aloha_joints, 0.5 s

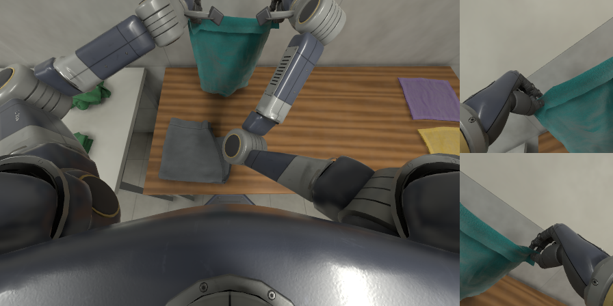R joints -41 56 50 99 -14 -66 -29, 651 -137 1192, 57 8 -82, 82 4 57, 1, tips 13 39 124, 26 53 125, 4 56 128, -13 50 123, -28 49 109. L joints 35 81 -79 97 21 -62 68, 650 97 1191, 57 -9 -82, -82 4 -57, 1, tips 18 -37 125, 22 -54 127, 3 -53 125, -13 -47 122, -27 -49 109. Torso joints 662. Base. Head 0 69. Camera 90 1 1497, 36 0 -93, 0 -100 0
[0.618, 1.422, -1.383, 1.700, 0.362, -1.078, 1.192, 0.01, 0.018, -0.037, 0.125, 0.022, -0.054, 0.127, 0.003, -0.053, 0.125, -0.013, -0.047, 0.122, -0.027, -0.049, 0.109, -0.722, 0.978, 0.877, 1.727, -0.243, -1.148, -0.513, 0.01, 0.013, 0.039, 0.124, 0.026, 0.053, 0.125, 0.004, 0.056, 0.128, -0.013, 0.050, 0.123, -0.028, 0.049, 0.109, 0.662, 0.000, 0.000, 0.000, -0.001, 1.201]

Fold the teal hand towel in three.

[0.623, 1.414, -1.394, 1.705, 0.349, -1.075, 1.201, 0.00, 0.019, -0.071, 0.108, 0.019, -0.031, 0.117, 0.004, -0.044, 0.121, -0.013, -0.048, 0.122, -0.028, -0.050, 0.109, -0.727, 0.966, 0.885, 1.729, -0.234, -1.138, -0.515, 0.00, 0.019, 0.071, 0.108, 0.020, 0.038, 0.118, 0.005, 0.042, 0.120, -0.013, 0.048, 0.122, -0.028, 0.049, 0.109, 0.716, 0.000, 0.000, 0.000, 0.000, 1.199]
